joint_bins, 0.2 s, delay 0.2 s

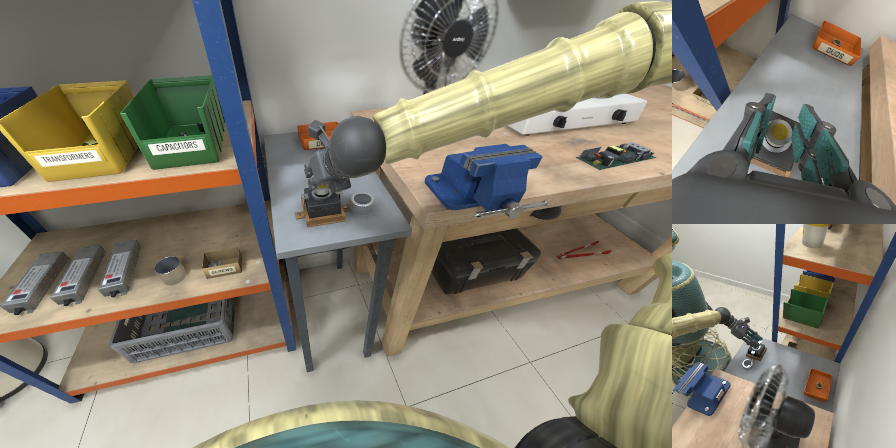R joints 139 45 52 136 60 58 92, 664 -112 105, 74 12 -66, 17 -99 0, 34. Torso joints 415. Base. Camera 131 -20 450, 72 -17 -67, -23 -97 0

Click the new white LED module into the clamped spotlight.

126 128 127 128 125 128 130 55 128 128 128 128
